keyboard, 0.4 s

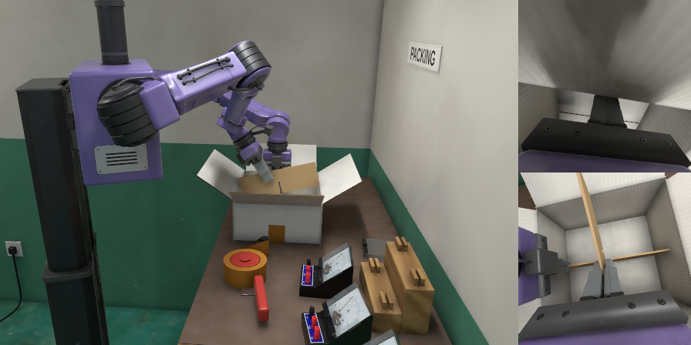R 31 446 1261, 53 85 -2, -7 2 -100, 7. L 64 514 1369, 0 100 -3, 100 -1 -8, 3. Base. Camera 601, 0 32 95, 100 -1 0

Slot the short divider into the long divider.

R> d6 r4 w5 x2 L> z37
